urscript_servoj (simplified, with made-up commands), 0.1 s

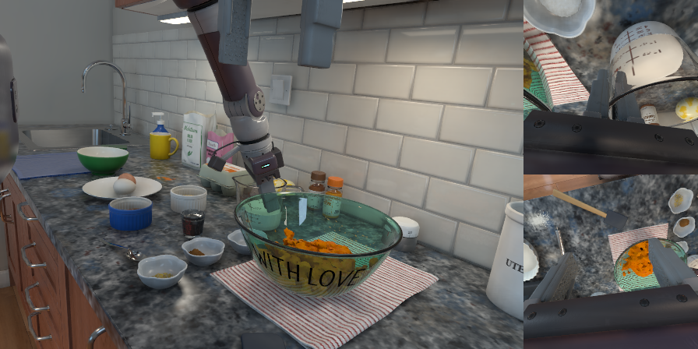R joints -17 9 0 131 0 41 17, 335 -106 347, 0 0 -100, 0 100 0, 94. L joints 0 72 6 71 19 11 -42, 623 177 72, 35 -6 -94, 40 91 9, 12. Torso joints 932. Camera 118 -350 322, 65 72 -25, 75 -65 8
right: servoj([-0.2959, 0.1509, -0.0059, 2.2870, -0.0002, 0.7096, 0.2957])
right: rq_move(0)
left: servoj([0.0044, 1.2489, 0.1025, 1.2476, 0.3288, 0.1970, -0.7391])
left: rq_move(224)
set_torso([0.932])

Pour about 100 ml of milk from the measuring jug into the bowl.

right: servoj([-0.2955, 0.1474, -0.0056, 2.2909, -0.0001, 0.7081, 0.2953])
left: servoj([0.0053, 1.2061, 0.1056, 1.2771, 0.3379, 0.2087, -0.7404])
left: rq_move(255)
